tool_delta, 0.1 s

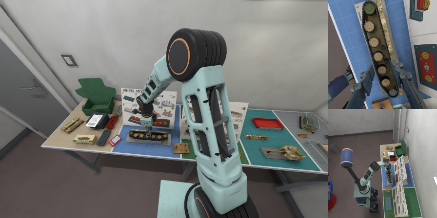R -95 633 405, -2 100 1, 9 0 100, 43. Base. Head 6 46. Camera 747, 0 72 70, 100 0 0

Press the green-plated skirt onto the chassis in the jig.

R501502474489507500500 B500500500
